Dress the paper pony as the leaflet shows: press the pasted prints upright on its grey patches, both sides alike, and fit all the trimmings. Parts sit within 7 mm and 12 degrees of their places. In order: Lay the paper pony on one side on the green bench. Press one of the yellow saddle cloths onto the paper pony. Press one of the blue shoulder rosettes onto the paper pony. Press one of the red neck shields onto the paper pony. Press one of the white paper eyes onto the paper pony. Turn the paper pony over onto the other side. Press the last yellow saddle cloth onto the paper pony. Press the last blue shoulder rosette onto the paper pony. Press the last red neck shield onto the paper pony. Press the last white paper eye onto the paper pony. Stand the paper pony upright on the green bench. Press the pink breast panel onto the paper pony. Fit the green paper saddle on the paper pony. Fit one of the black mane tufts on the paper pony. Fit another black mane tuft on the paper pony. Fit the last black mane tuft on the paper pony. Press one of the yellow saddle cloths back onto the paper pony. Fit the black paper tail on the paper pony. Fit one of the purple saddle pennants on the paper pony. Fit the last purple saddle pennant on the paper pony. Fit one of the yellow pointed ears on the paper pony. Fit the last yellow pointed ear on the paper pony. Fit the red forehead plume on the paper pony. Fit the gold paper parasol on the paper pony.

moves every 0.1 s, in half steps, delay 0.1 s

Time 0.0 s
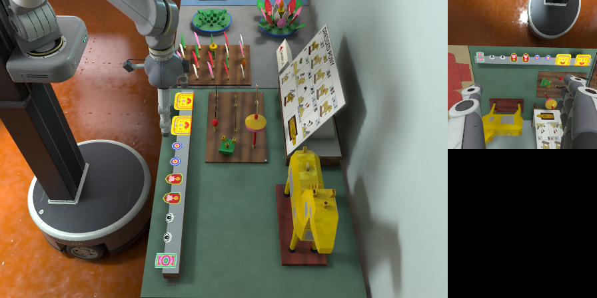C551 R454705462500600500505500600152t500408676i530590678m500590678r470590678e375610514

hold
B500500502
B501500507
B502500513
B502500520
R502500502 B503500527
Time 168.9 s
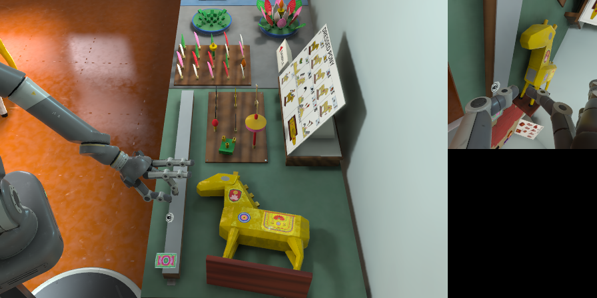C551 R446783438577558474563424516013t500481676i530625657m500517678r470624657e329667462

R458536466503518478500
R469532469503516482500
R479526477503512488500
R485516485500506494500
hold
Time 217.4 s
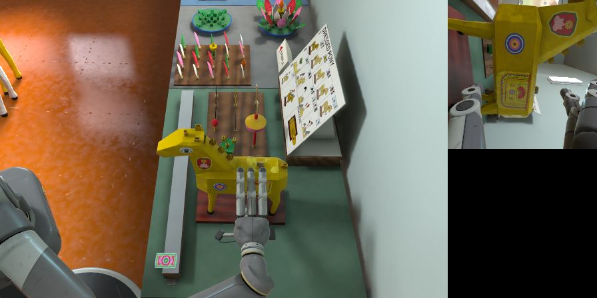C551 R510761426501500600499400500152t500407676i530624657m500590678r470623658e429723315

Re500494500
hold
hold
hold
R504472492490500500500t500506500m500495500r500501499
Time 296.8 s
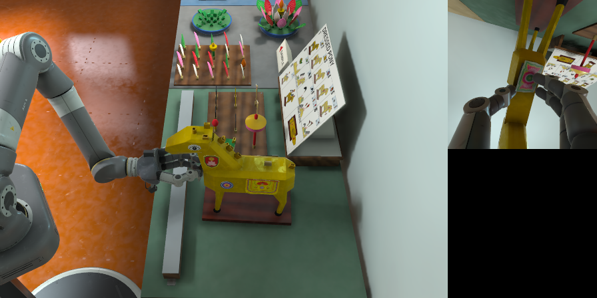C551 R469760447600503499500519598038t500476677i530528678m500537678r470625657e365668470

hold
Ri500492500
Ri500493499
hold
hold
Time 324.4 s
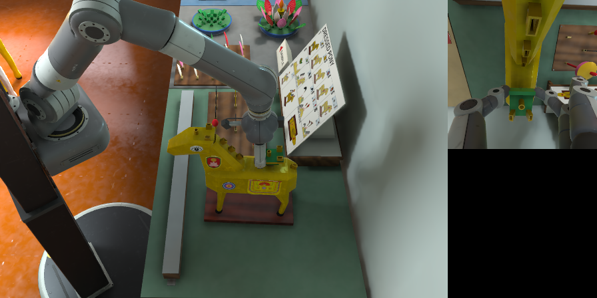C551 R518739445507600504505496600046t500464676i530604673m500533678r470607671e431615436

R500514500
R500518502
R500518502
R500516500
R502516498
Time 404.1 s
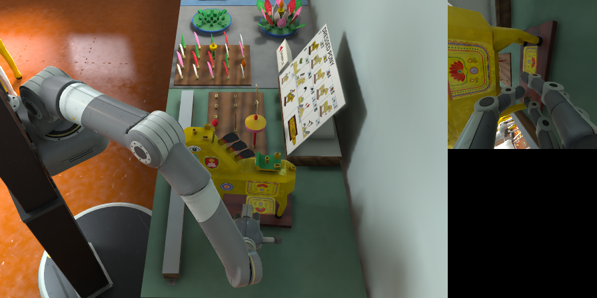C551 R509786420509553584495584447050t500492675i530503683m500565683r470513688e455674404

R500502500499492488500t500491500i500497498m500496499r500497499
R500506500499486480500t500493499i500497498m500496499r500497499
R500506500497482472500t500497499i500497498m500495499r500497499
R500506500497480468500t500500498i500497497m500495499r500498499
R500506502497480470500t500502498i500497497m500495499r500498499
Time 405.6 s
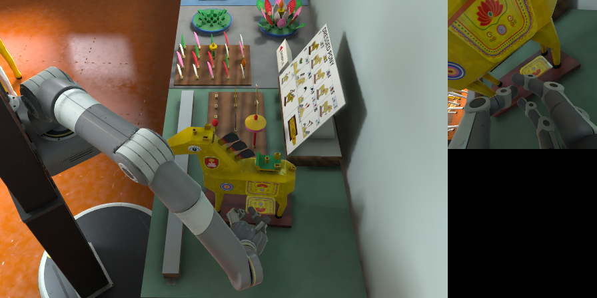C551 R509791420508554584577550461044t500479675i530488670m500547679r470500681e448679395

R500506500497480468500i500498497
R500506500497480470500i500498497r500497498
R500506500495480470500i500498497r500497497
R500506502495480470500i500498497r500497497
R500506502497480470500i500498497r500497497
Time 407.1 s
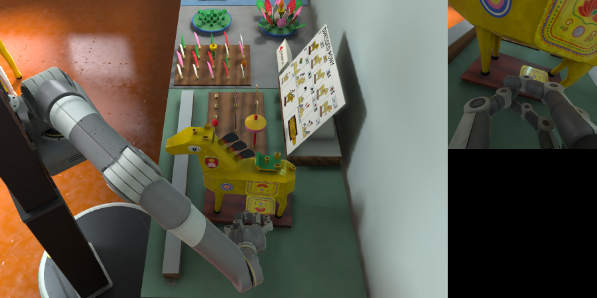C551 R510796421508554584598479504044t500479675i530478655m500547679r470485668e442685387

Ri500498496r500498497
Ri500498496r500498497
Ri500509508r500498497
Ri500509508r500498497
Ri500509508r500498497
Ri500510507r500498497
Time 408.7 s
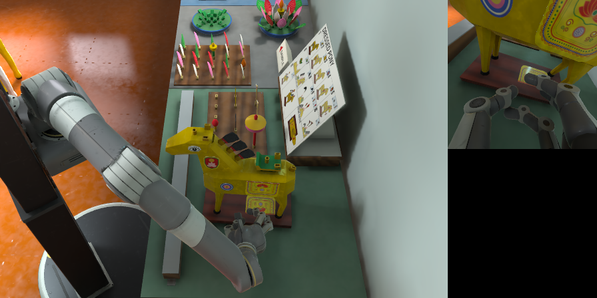C551 R510796421509554584597478504044t500479675i530514675m500547679r470477652e442685387

R503506520i500509501r500498496
R505510528i500509501r500499496
R507510530i500508500r500499496
R505508522r500499496
Ri500503500r500499496
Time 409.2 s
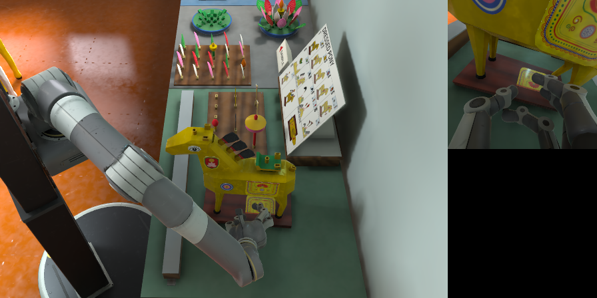C551 R511798426509554584597478504044t500479675i530528678m500547679r470475645e443686388

R500500502r500499496
Rr500500496
Rr500500496
Rr500500496
Rr500500496
Rr500500496
Rr500500496
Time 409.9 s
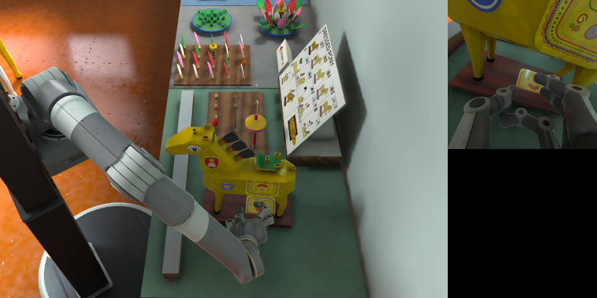C551 R511798427509554584597478504044t500479676i530530678m500547679r470474634e443686389

Rr500500496
Rr500500496
R500500504r500500496
R501504512498498498500r500500496
R501506518r500500496
R501506520498498498500r500500496
R503504518496498498500r500500496
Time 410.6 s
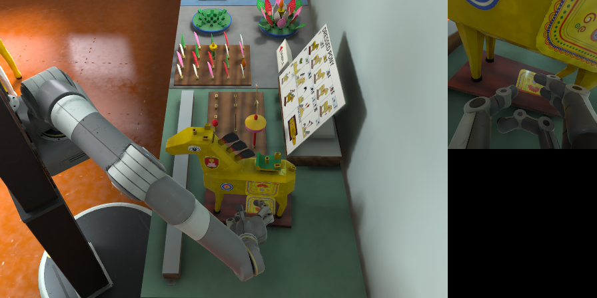C551 R511799429508555583597477505044t500479676i530530678m500547679r470474627e444685389

R503504518496498498500r500500496
R503506518498498496500r500500496
R501506520498498496500r500501496
R501506518r500501496
R503506518498498498500
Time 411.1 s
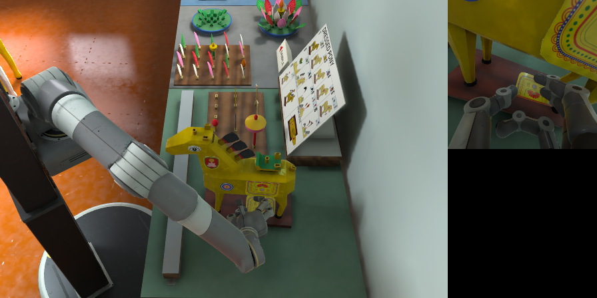C551 R512800434508556582596474508044t500479676i530530678m500547679r470474621e445685391

R501510514498498498500r500500499
R502512508
R502512504
hold
hold
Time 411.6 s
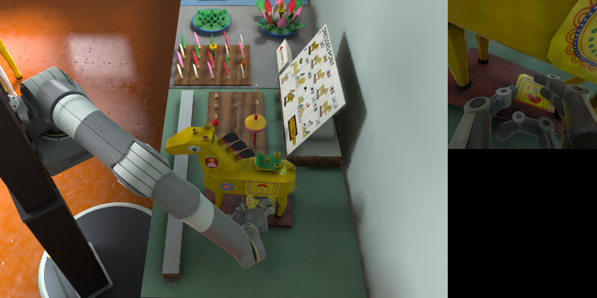C551 R512803438508557582596473509044t500479675i530530678m500547679r470475619e446686392

Rt500500501
hold
Rt500500502
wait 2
R504502500
Rt500499499
R506504502
R506504500t500500497
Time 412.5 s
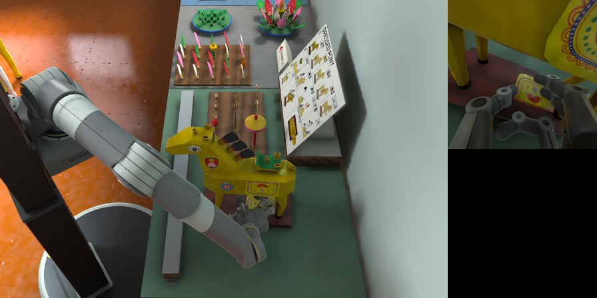C551 R513803437508557582596474509045t500479677i530530678m500547679r470475619e447686392

R508502500t500502497
R506502500t500503497
R504500500t500503498
R506500500t500505500
R504500498t500507501
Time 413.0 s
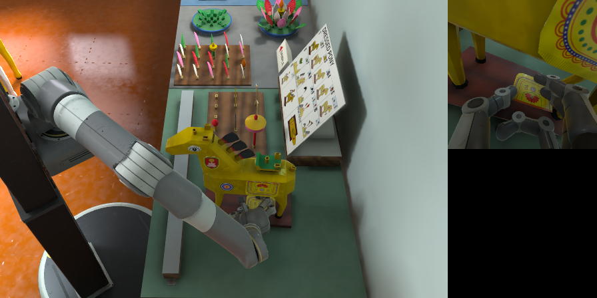C551 R514803438508557582596474509045t500478674i530530678m500547679r470475619e447687393

Rt500508502
R504502500t500509501
Rt500509500
Rt500508498
Rt500507496
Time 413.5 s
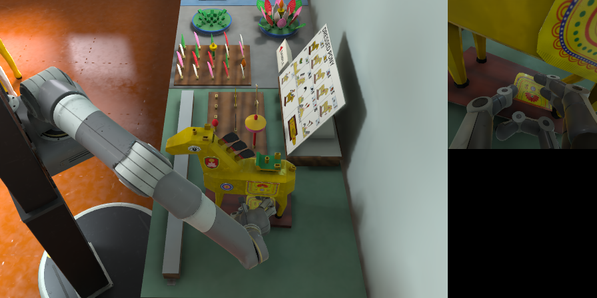C551 R514803437507557582596474509043t500480678i530530678m500547679r470475619e447687393

R506502504t500503496
R506498502t500499496
R504494498t500497496
Rt500499496
R500496498502500498500t500499500
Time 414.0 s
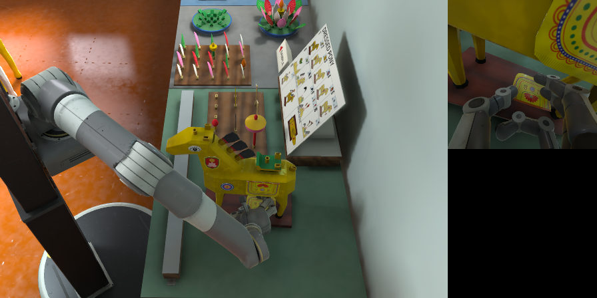C551 R515802437508557582596474509044t500479674i530530678m500547679r470475619e447686393

R500496498504500498500t500500502
Rt500501503
R500498500502500500500
R500498500504500500500
R500498500
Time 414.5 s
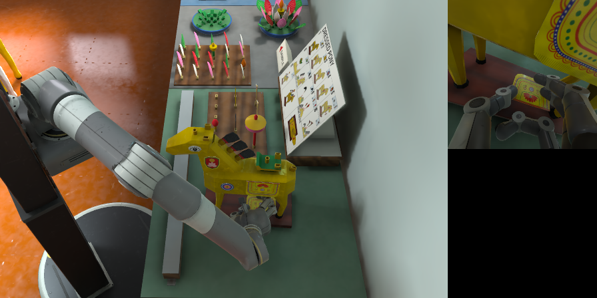C551 R515801437508555583596473509044t500479676i530530678m500547679r470475619e447687392

R500498498502500500500
R500496500504500500500
hold
hold
hold
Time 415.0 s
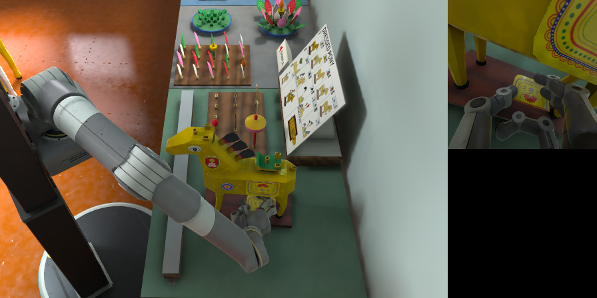C551 R514801437508553584596473508044t500479676i530530678m500547679r470475619e446689392

hold
R496500502498500500500
R494502504494500500500
R492502504494500500500
R492502504494500500500
R492506502
R494508502498500500500
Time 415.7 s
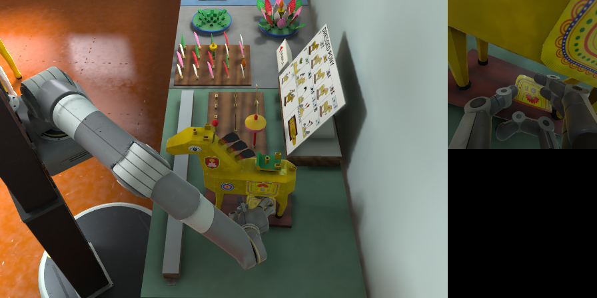C551 R513801437508556582596473509044t500479676i530530678m500547679r470475619e446686392

R496506500
hold
R500500500
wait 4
R502500500
R504500500
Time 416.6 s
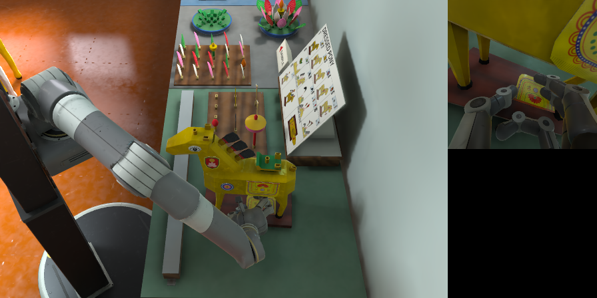C551 R512803437508557582596473509044t500479676i530530678m500547679r470475619e446686391

R504500500
hold
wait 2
R502500500
R504500500
hold
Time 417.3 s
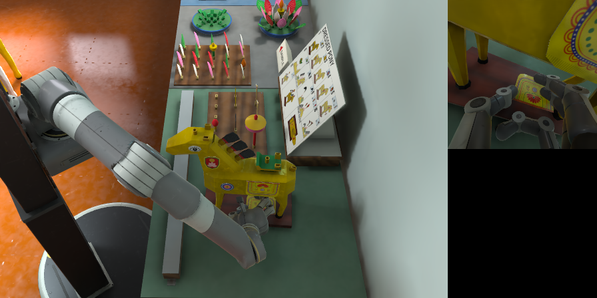C551 R513803437509557582596473509044t500479676i530530678m500547679r470475619e446686392

hold
R500500500
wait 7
R500502500
hold
hold
hold
hold
hold
R502500500t500499500
hold
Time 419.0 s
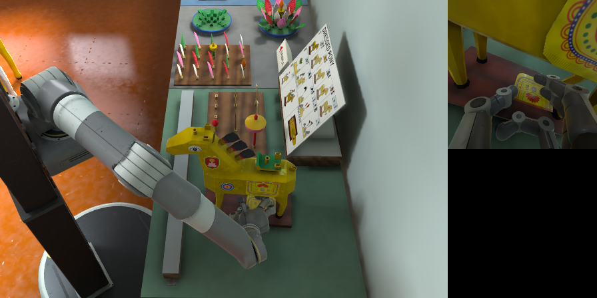C551 R514803437508557582596473509044t500479676i530530678m500547679r470475619e447687392

hold
hold
R502502500
R504502500t500501500
R502500500498500500500
R502502500t500502500
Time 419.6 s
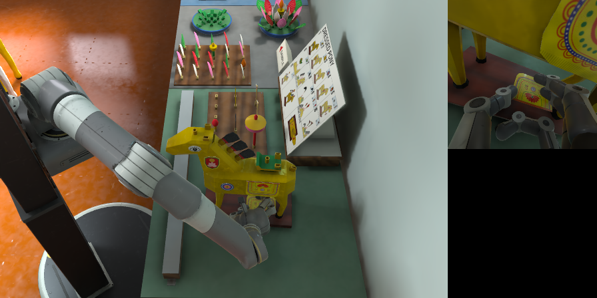C551 R514803437508557582596473509045t500478676i530530678m500547679r470475619e447687392

Rt500503500
hold
Rt500503499
hold
R500500498
R495490484502500498500t500503498
R485480467t500502498
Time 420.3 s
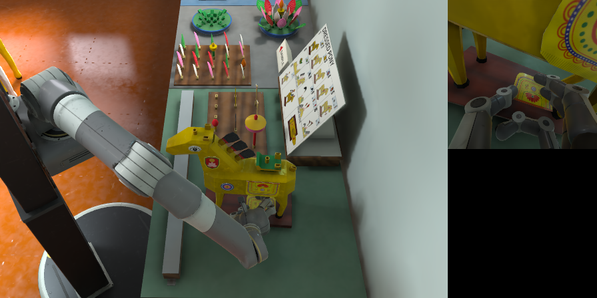C551 R514803437508557582596473509043t500480676i530530678m500547679r470475619e447686392

R482478453504500500500t500500499
R484482447506498498500t500498501
R492484452506496492500
R500480460509492486500t500498501
R502478466509490482500
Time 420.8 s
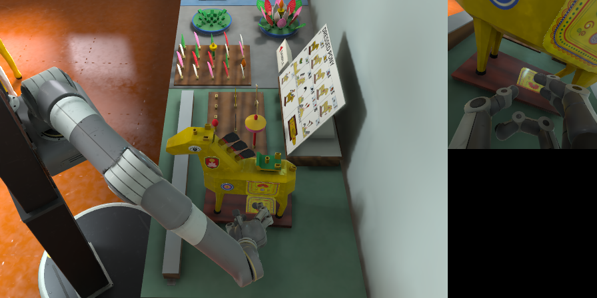C551 R511797424509553584594469510043t500480675i530530678m500547679r470475619e442686387

R501480468507490484500
R503482472505492486500
R501488478505494488500
R501494488
hold
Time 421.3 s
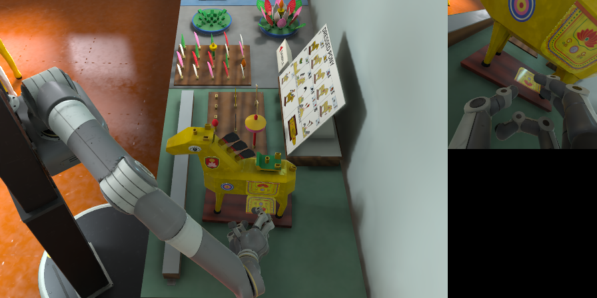C551 R511792417509547588588456514044t500480675i530530678m500547679r470475619e439691385

hold
hold
Rt500488500i500494501m500490500
Rt500483503i500488497m500494502
Rt500481503i500488497m500487498
Rt500481502i500488496m500487498
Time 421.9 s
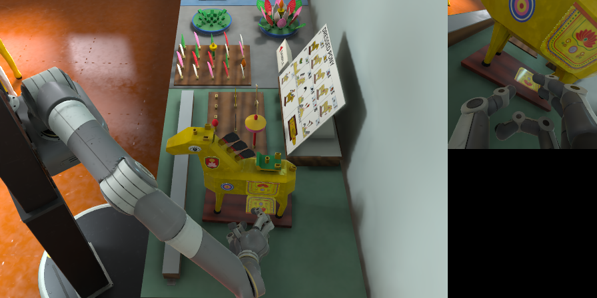C551 R511792417509547588589456514046t500472676i530526678m500541679r470475619e439692385

Rt500480501i500488496m500487498
Rt500480500i500488495m500488497
Rt500480499i500489495m500488497
Rt500480498i500489494m500488496
Rt500480497i500489494m500488496
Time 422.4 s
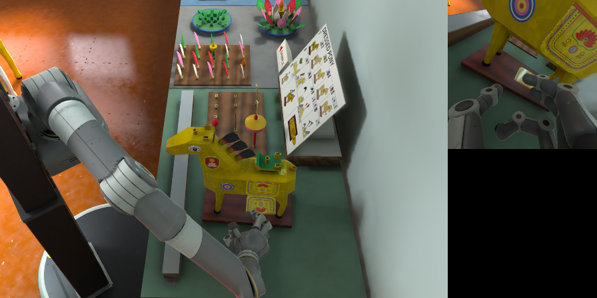C551 R511792417509547588589456514055t500444678i530507671m500523675r470475619e439692385

Rt500483497i500490494m500489495
Rt500487498i500490493m500489495
Rt500490498i500490493m500489495
R500498500502500498500t500492499i500491493m500489494
R500494500504498492500t500493499i500491492m500490494
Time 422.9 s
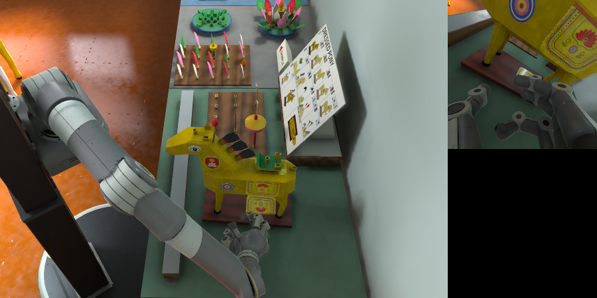C551 R511792417509547588589456514061t500421675i530492661m500506669r470475619e439692385

R498490502507496484500t500494499i500491492m500490493
R498486502509496478500t500494499i500492492m500490493
R498484502509498476500t500494499i500492492m500491493
R498482502511498476500t500494499i500494493m500491493
R498482502511496476500t500494499i500496494m500491492
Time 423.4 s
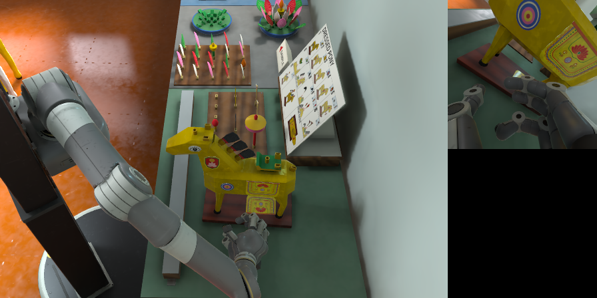C551 R511789417513540591580442513055t500412674i530479649m500490658r470475619e435694382

R500484504511496476500t500494498i500498495m500492492
R498484504511496476500t500494498i500499496m500492492
R498484502509496476500t500492497i500499496m500492492
R500484502511496476500t500491496i500499496m500494492
R500486502511496476500t500491495i500499496
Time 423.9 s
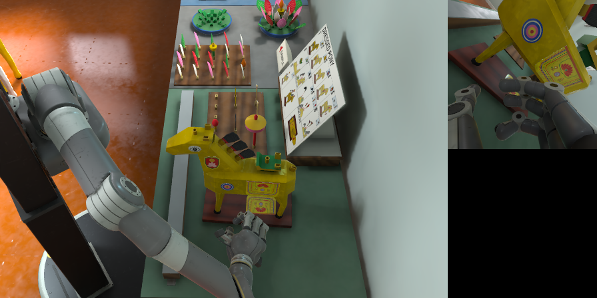C551 R511784418518527595565424510051t500403672i530475641m500478647r470475619e430699378

R500484504511496476500t500490495i500499496m500498495
R498484502511496476500t500491495i500500496m500499496
R498484502511496476500t500492496i500500496m500499496
R500484504511496476500t500495497i500500496m500500496
R500484504511496476500i500500496m500500496
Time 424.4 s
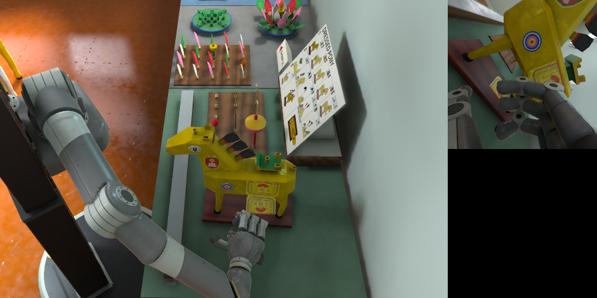C551 R511780418518513597546411503060t500390665i530474635m500474638r470475619e428706378

R500484504511496478500i500500496m500500496
R500484502511496476500i500500496m500500496
R500484504511496476500i500500496m500500496
R500486504511496476500i500500496m500500496
R500484504511496476500i500500496m500500496
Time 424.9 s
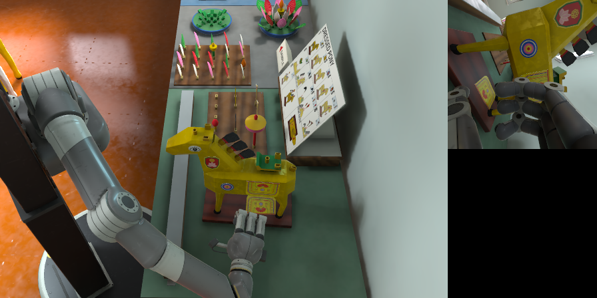C551 R511775419516500599525403495063t500387663i530474629m500474632r470475619e427714379

R500484504509496476500i500500496m500500496
R500484504509496478500i500500496m500500496
R500486504511496480500i500501496m500500496
R500488502509498482500i500501496m500500496e503528512
R500492502507498488500i500501497m500500496e496528510
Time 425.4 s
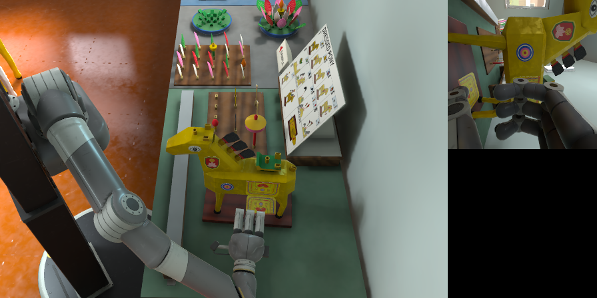C551 R510770420511487599504401487063t500387663i530474622m500474626r470475619e429721383

Rm500501496e496518506
R500500502500500498500i500500499m500501496
hold
hold
hold
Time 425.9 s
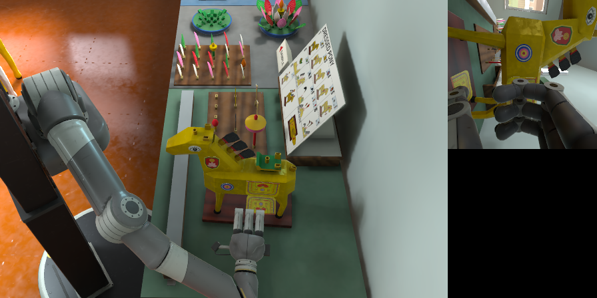C551 R510769420510484598498401484064t500387663i530475619m500475619r470475619e429724384

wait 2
Rt500505504m500504509
Rt500513509
Rt500509506m500504508
Rt500509506m500505508
Rt500519510m500505508
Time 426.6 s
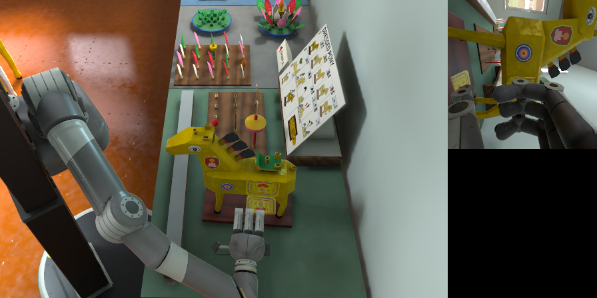C551 R510769420510484598499401484059t500396669i530475619m500479628r470475619e428724384

Rt500519510m500506508
Rt500519509m500506508
Rt500525508m500506508
Rt500526507m500507508
Rt500526505m500507508
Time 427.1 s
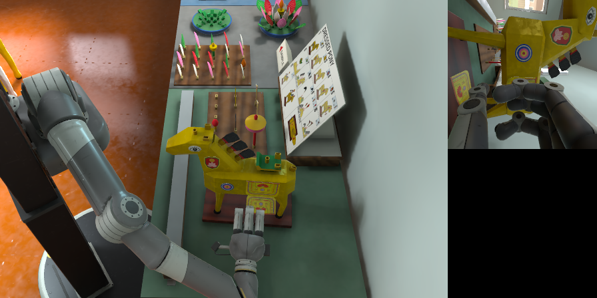C551 R510769420510484598499401484041t500423682i530475619m500487641r470475619e428724384

Rt500525503m500507507
Rt500524502m500508507
R500500498t500523501m500508507
R499498486502498506500t500523500m500508507
R497498474501498514500t500523498m500509506e506512508
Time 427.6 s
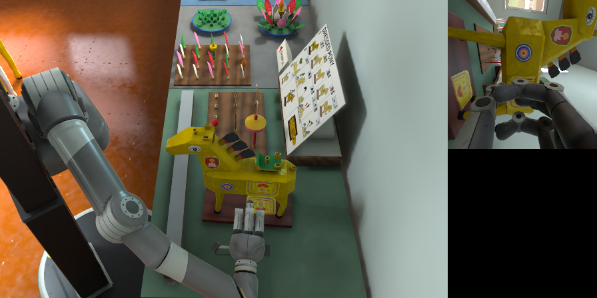C551 R510769420510484598499401484017t500459687i530475619m500499652r470475619e429724384

R497500482503496524500t500522497m500509506e500512506
R498500494505494532500t500522496m500509506e500506504
R500500502504494534500t500522495m500510505
R500500500502494534500t500521493m500510505
R500500500502494536500t500518493m500510505
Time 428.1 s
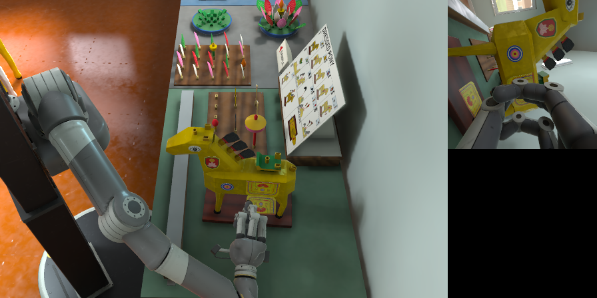C551 R510769416510484598526405482000t500490682i530475619m500512661r470475619e429726385

R500500500504496536500t500513494m500510504
R500500502504494536500t500510495m500511504
R500500500504494534500t500507496m500511504
R500500500504494534500t500506496m500511503
R500500500504494536500m500511503
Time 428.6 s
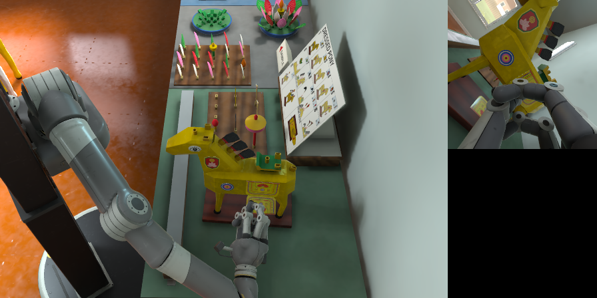C551 R510769416510484598557420481000t500507675i530475619m500528668r470475619e431724385

R500498502502494536500t500504497m500512503
R500500502502494534500t500503497m500512502
R500500500504496534500t500503498m500512502
R500500500504496536500t500503498m500512501
R500498500504494536500t500502498m500512501
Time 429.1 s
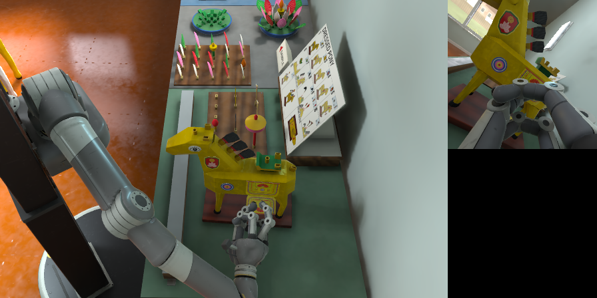C551 R510769417510484598582445482011t500512671i530475619m500546672r470475619e432722386

R500500502504494534500t500502498m500512500
R500500504502494534500m500512500
R498500502502494534500t500502498m500512499
R498500502504494536500m500512499
R500500502504494536500t500502498m500512499
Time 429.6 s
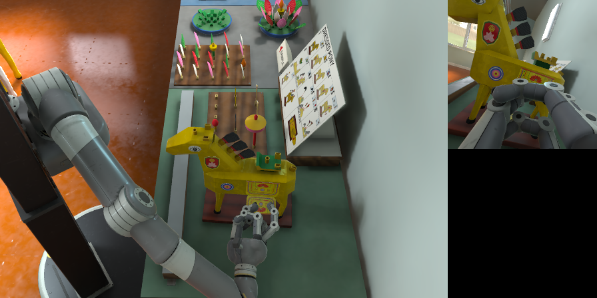C551 R510769417510484598596476487026t500514668i530475619m500564672r470475619e434720386

R502498502504494534500t500501498m500510499
R500500502504494534500t500501498m500508499
R500500502502494536500t500501498m500507500
R500500502502496536500t500502498m500505500
R500500502504496534500t500502498m500505500
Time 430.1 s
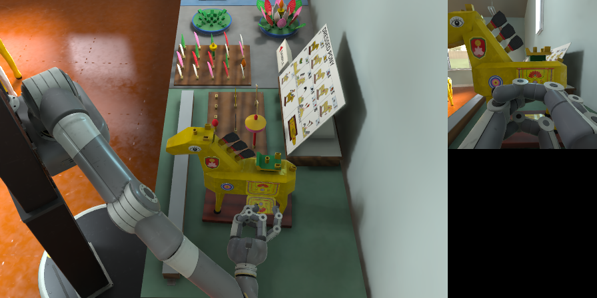C551 R510769417510485598599511492038t500516665i530475619m500578671r470475619e436718387

R500500502504494534500t500502498m500505500
R500500504504494536500t500501498
R500500504504494534500t500501498m500504500
R500500502504494534500t500501498m500504500
R500500504504494536500t500501498m500504500
